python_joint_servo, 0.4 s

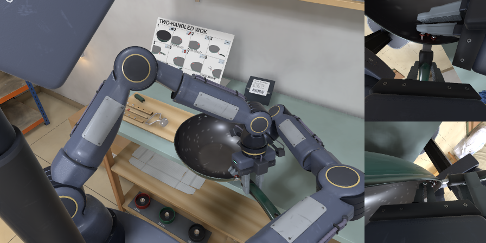R joints 20 74 54 64 -29 106 -89, 452 -90 78, -73 31 -61, -62 -68 39, 7. L joints -27 57 23 79 -20 61 -73, 403 -164 109, -18 -22 -96, 78 -63 0, 31. Torso joints 527. Base. Camera -63 -209 746, 63 39 -67, 52 -85 0
right.servo_j([0.352, 1.288, 0.936, 1.108, -0.514, 1.846, -1.558])
right.gripper.move(0.007)
left.servo_j([-0.473, 0.991, 0.403, 1.375, -0.352, 1.063, -1.269])
left.gripper.move(0.031)
torso.move(0.527)
base.move(0.000, 0.000, 0.000)

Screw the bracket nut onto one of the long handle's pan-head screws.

right.servo_j([0.355, 1.281, 0.938, 1.116, -0.511, 1.847, -1.555])
right.gripper.move(0.004)
left.servo_j([-0.473, 0.990, 0.402, 1.375, -0.353, 1.064, -1.269])
left.gripper.move(0.001)
